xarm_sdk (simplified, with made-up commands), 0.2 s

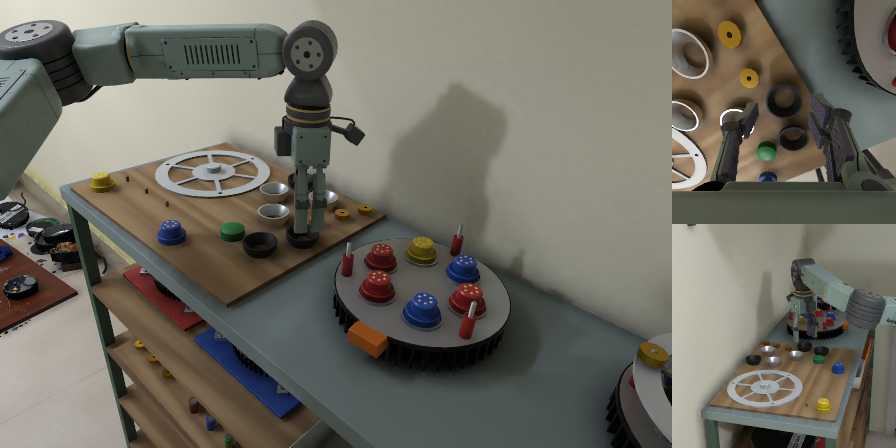R 698 -18 68, 0 0 -100, -59 -81 0, 65. Base. Camera 208 -468 433, 68 53 -50, 64 -76 7
arm.set_servo_cartesian([698.1, -18.5, 68.4, 180.0, 0.1, -35.8])
arm.set_gripper_position(459)
base.move(0.0, 0.0, 0.0)

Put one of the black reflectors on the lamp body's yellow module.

arm.set_servo_cartesian([696.6, -18.0, 50.1, 180.0, 0.2, -35.8])
base.move(-0.1, 0.1, 0.0)
